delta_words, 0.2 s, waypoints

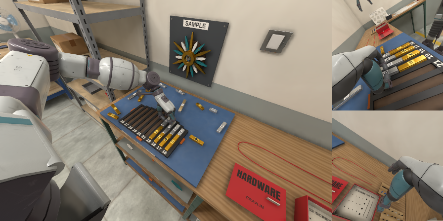R 606 300 10, 0 100 0, 63 0 78, 119, tips 21 -14 152, 30 130 154, 6 130 155. L 3 574 494, 4 99 -15, -80 12 58, 5, tips 24 -40 133, 27 -75 136, 9 -56 79. Base. Head 39 44. Camera 618, 0 70 71, 100 0 0

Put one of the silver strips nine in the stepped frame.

R left 1 up 1 near 1 tipaway 0 L left 2 down 8 near 2 tipaway 0 close 4t501495497i501505497m500500500 B500500500
